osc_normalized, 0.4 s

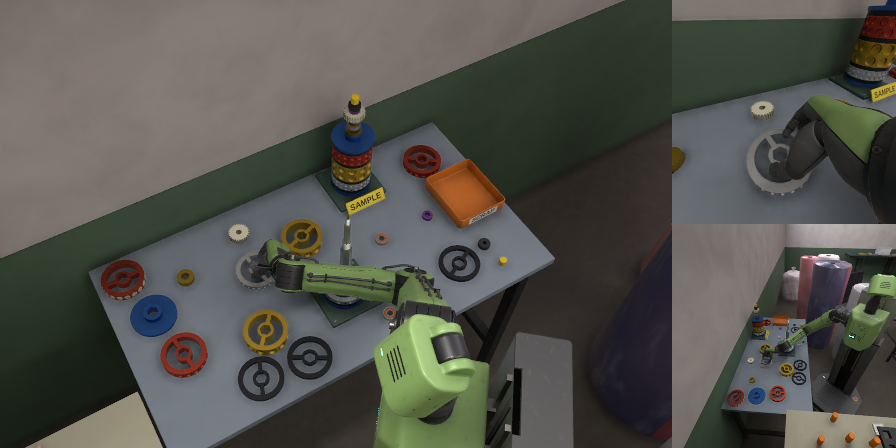R 492 -483 38, 53 -1 -85, -2 -100 1, 30, tips 15 16 124, 15 78 125, 6 44 74, -10 40 66. Base. Camera 144 450 1590, 9 -58 -81, -98 -18 2

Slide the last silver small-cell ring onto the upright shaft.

[0.003, -0.010, -0.124, 0.005, 0.001, 0.062, 0.36, 0.000, 0.000, 0.000, 0.000, 0.000, 0.000, 0.000, 0.000, 0.000, 0.000, 0.000, 0.000, 0.000, 0.000, 0.000]
